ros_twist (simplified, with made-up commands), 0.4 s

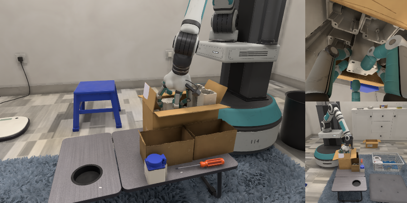R 415 288 350, 3 -34 -94, 86 -47 20, 52, tips 0 -27 147, 26 -9 108, 28 39 149, -16 22 108, -26 -8 147. Camera 651 1009 648, -19 -91 -36, -98 21 0

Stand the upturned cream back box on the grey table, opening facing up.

twist: {linear: {x: 0.000, y: 0.001, z: 0.062}, angular: {x: 0.00, y: 0.00, z: 0.00}}
gripper: {position: 0.037}
thumb: {thumb_x: 0.000, thumb_y: 0.000, thumb_z: 0.000}
index: {index_x: 0.000, index_y: 0.000, index_z: 0.000}
middle: {middle_x: 0.000, middle_y: 0.000, middle_z: 0.000}
ring: {ring_x: 0.000, ring_y: 0.000, ring_z: 0.000}
little: {little_x: 0.000, little_y: 0.000, little_z: 0.000}
